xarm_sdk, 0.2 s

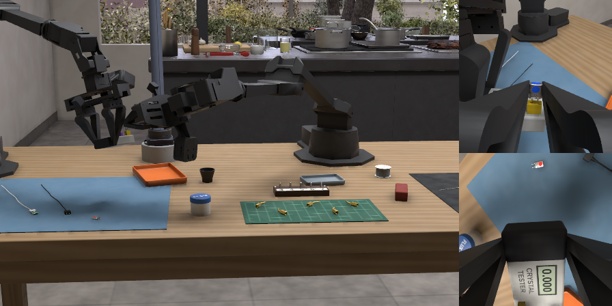R 400 -129 139, 22 19 -96, -60 -75 -28, 41. L 369 -81 167, -58 -72 -38, -75 66 -9, 10. Camera 1689 -90 413, -96 16 -23, 16 99 0
right.set_servo_cartesian([399.5, -128.8, 139.2, -163.5, -2.7, -39.7])
right.set_gripper_position(527)
left.set_servo_cartesian([369.1, -81.0, 166.7, -166.4, -66.8, -143.9])
left.set_gripper_position(126)

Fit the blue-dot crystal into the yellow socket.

right.set_servo_cartesian([399.5, -129.9, 139.0, -163.7, -2.4, -40.2])
right.set_gripper_position(474)
left.set_servo_cartesian([369.5, -81.8, 166.5, -164.6, -66.6, -145.5])
left.set_gripper_position(93)
